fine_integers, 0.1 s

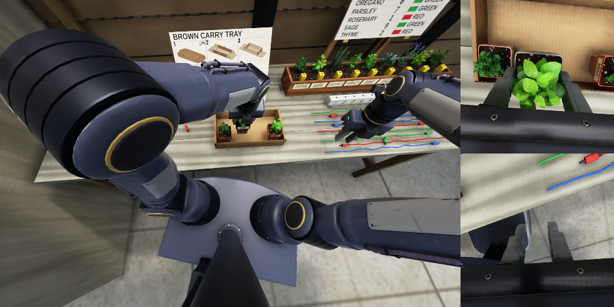R 359 -337 162, 0 0 -100, 0 -100 0, 26. L 377 25 148, 20 5 -98, 24 -97 0, 54. Base. Camera 29 9 642, 38 7 -92, 18 -98 0
35910,-33664,16239,-31415,44,66,2644,37697,2550,14844,-30757,-3767,-3214,5419,0,0,0

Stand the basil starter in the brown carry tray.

35907,-33662,16234,-31421,43,58,2643,37677,2552,13797,-30755,-3754,-3223,4421,5,-18,0
